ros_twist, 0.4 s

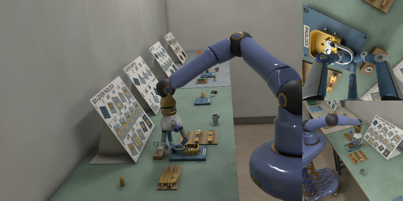R 386 -339 24, -3 2 -100, 87 -49 -4, 5, tips 0 -12 132, 9 5 131, -8 5 132. Base. Camera 707 1006 617, -18 -95 -27, -97 21 -10

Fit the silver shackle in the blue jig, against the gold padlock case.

twist: {linear: {x: 0.000, y: -0.001, z: 0.001}, angular: {x: 0.00, y: 0.00, z: 0.00}}
gripper: {position: 0.008}
thumb: {thumb_x: 0.000, thumb_y: -0.020, thumb_z: 0.011}
index: {index_x: 0.009, index_y: 0.017, index_z: 0.009}
middle: {middle_x: -0.011, middle_y: 0.021, middle_z: 0.010}
cmd_vel: {linear: {x: 0.000, y: 0.000}, angular: {z: 0.000}}
